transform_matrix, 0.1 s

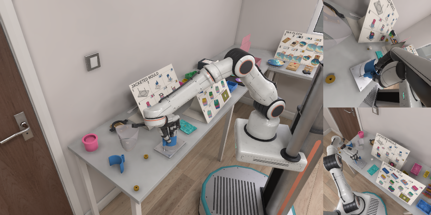R 538 181 93, -26 -7 -96, 6 -100 6, 1, tips 20 55 176, 33 77 178, 9 78 177, -15 61 80, -31 59 72. Base. Camera 381 1045 879, 19 -81 -56, -97 -23 1
matrix: 0.964 0.064 -0.259 0.538 0.047 -0.996 -0.072 0.181 -0.262 0.057 -0.963 0.093; gripper: 0.001; thumb: 0.020 0.055 0.176; index: 0.033 0.077 0.178; middle: 0.009 0.078 0.177; ring: -0.015 0.061 0.080; little: -0.031 0.059 0.072
base: 0.000 0.000 0.000

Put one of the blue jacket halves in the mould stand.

matrix: 0.964 0.064 -0.257 0.539 0.047 -0.996 -0.072 0.181 -0.261 0.057 -0.964 0.087; gripper: 0.000; thumb: 0.023 0.086 0.163; index: 0.030 0.061 0.171; middle: 0.008 0.062 0.169; ring: -0.014 0.060 0.079
